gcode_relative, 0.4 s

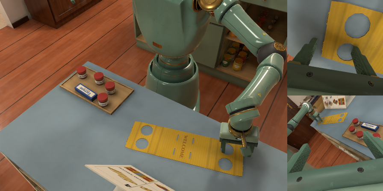R 373 -223 1094, 41 85 -34, 78 -52 -36, 110. L 483 585 805, -5 13 -99, 39 -91 -14, 71. Base. Camera 993 640 1568, -50 -45 -74, -64 77 -4

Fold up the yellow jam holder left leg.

T2 G91 G1 X19.2 Y-2.6 Z-2.9 A-8.3 B-3.2 C-0.2 S84.3
